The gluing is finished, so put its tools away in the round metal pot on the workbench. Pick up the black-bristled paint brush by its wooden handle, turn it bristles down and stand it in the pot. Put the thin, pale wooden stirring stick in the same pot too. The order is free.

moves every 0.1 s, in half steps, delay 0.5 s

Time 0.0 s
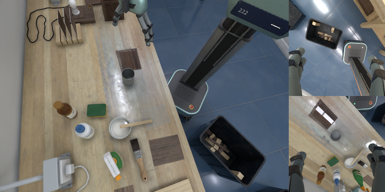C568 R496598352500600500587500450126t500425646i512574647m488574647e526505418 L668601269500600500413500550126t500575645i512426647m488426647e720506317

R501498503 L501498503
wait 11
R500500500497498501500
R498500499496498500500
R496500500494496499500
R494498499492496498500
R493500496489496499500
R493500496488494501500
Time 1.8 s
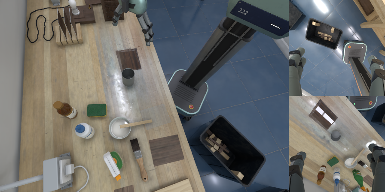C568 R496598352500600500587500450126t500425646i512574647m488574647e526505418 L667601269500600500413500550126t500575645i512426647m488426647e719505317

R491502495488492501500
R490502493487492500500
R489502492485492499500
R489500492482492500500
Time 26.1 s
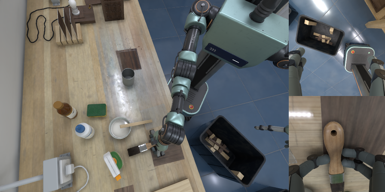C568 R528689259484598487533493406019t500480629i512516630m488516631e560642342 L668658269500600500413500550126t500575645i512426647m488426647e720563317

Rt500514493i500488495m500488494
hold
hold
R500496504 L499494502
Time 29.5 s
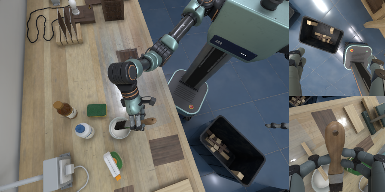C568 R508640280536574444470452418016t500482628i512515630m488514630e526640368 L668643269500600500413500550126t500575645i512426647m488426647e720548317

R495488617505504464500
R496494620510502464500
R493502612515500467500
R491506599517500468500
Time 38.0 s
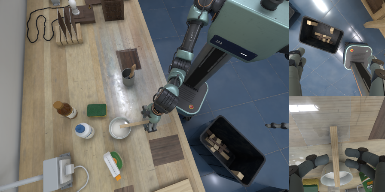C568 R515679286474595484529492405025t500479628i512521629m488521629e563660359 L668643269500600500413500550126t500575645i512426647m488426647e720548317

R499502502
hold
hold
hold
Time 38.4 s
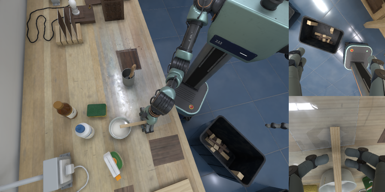C568 R513686286473595484529492405029t500476629i512523631m488522630e562661361 L668643269500600500413500550126t500575645i512426647m488426647e720548317

hold
hold
R498498504
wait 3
Rt500506500i500495500m500495500
hold
Ri500495500
Rt500503500i500495500m500495500
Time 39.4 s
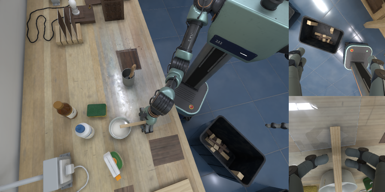C568 R513686286473595484529492405030t500476629i512523631m488522630e562661361 L668643269500600500413500550126t500575645i512426647m488426647e720548317

Rt500502500i500495500m500495500
Rt500502500i500495500
Rt500503500i500495500m500495500
Rt500499500i500495500m500495500
Rt500500499i500499499m500499499
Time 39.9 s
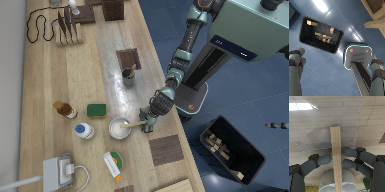C568 R513686286473595484529492405019t500482629i512518631m488517630e562661361 L668643269500600500413500550126t500575645i512426647m488426647e720548317

Rt500502498i500499499m500499499
Rt500506497i500498498m500498498
hold
Rt500506498i500496498m500496498
Rt500505498
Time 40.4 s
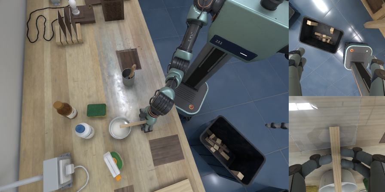C568 R513686286473595484529492405013t500482630i512513631m488513631e562661361 L668643269500600500413500550126t500575645i512426647m488426647e720548317

Ri500495498
hold
hold
R499494502
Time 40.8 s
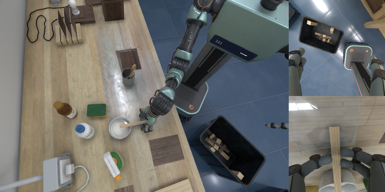C568 R513686286473595484529492405012t500484629i512513630m488513630e562661361 L668643269500600500413500550126t500575645i512426647m488426647e720548317

R498484504496500498500
R493466501491502495500
R484448496486504493500
R469426495479506484500
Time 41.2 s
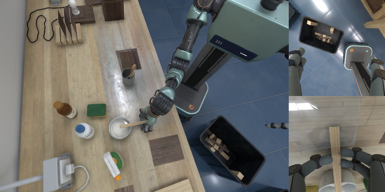C568 R513686286473595484529492405012t500484629i512513630m488513630e562661361 L668643269500600500413500550126t500575645i512426647m488426647e720548317

R457410495473508479500
R447402502469510472500
R449412511471510469500
R450418521473510465500
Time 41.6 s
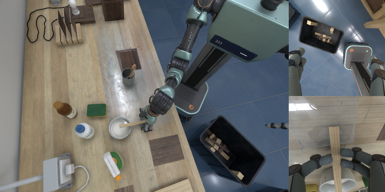C568 R512681285475595480527487405012t500484629i512513630m488513630e559660361 L668643269500600500413500550126t500575645i512426647m488426647e720548317

R457428529476508465500
R462432539478508461500
R469442545480506460500
R473446551481506458500
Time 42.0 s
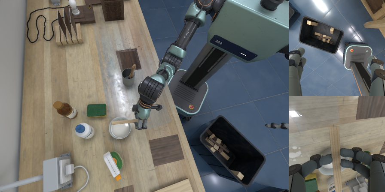C568 R503663284489592463518465408012t500484629i512513630m488513630e541652364 L668643269500600500413500550126t500575645i512426647m488426647e720548317

R476452558485506456500
R481458562486506454500
R483462566488506453500
R487466572490506450500
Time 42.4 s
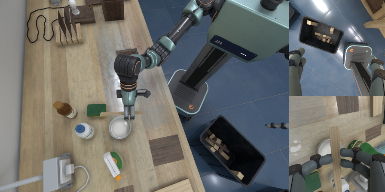C568 R496650289507586450502450414012t500484629i512513630m488513630e529647371 L668643269500600500413500550126t500575645i512426647m488426647e720548317

R491468577493506449500
R495476579496506448500
R496480580496506448500
R499484579497504446500
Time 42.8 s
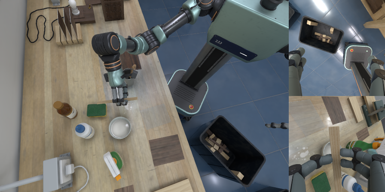C568 R490639302532572438478443421012t500484629i512513630m488513630e514642389 L667643269500600500413500550126t500575645i512426647m488426647e720548317

R501486580498504447500
R505492577501504446500
R506496575501504446500
R507498565501504451500
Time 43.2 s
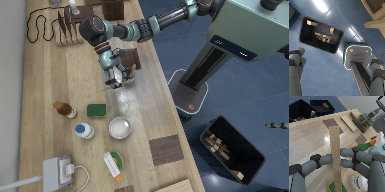C568 R488632318552553433453453425012t500484629i512513630m488513630e508641407 L667643269500600500413500550126t500575645i512426647m488426647e720548317

R507500556503502456500
R509500539502500467500
R506502523500500478500
R505500512501500489500
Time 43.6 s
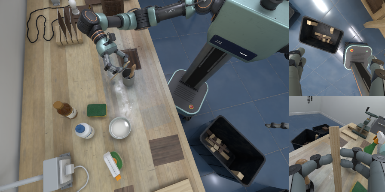C568 R489630335566530431436474428012t500484629i512513630m488513630e507639426 L667643269500600500413500550126t500575645i512426647m488426647e720548317

hold
hold
hold
hold
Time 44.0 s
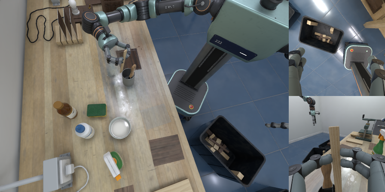C568 R490630345570511430430495429011t500484629i512513630m488513630e508637437 L667643269500600500413500550126t500575645i512426647m488426647e719548317

hold
R504498500
hold
hold
hold
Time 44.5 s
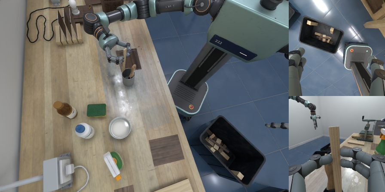C568 R490630346571510430430497429011t500484629i512513630m488513630e508637438 L667643269500600500413500550126t500575645i512426647m488426647e719548317

R511502506
R519508508503498499500
R519522512
R514542512501502498500
R505574507
R500596504
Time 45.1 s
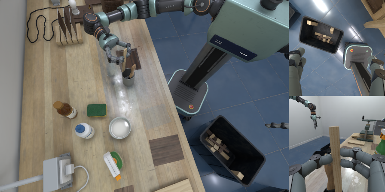C568 R490630345571510430430497429011t500484629i512513630m488513630e508637439 L667643269500600500413500550126t500575645i512426647m488426647e719548317

R498586504t500504499m500495498
R501562503
R501540503
R503526504
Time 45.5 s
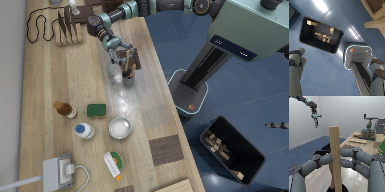C568 R493638347570510430429499429011t500484629i512513630m488513630e510638443 L667643269500600500413500550126t500575645i512426647m488426647e719548317

R501514503
R502508501
hold
hold
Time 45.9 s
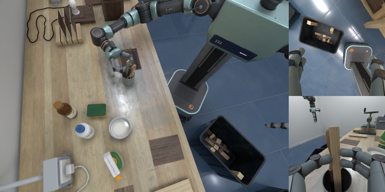C568 R493655348570509430429499429012t500484630i512512630m488512630e513646439 L667643269500600500413500550126t500575645i512426647m488426647e719548317

hold
Rt500503499i500498499m500498499
Rt500501500i500499500m500499500
Rt500498500i500502500m500502500
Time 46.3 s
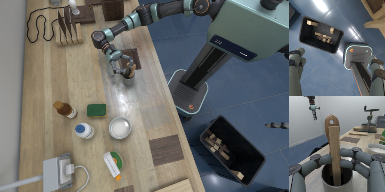C568 R493658348570510430429499429012t500483630i512512630m488512630e514647438 L667643269500600500413500550126t500575645i512426647m488426647e719548317

Rt500497500i500503500m500503500
Rt500496500i500504500m500504500
Rt500492499i500509500m500509500
Rt500495499
hold
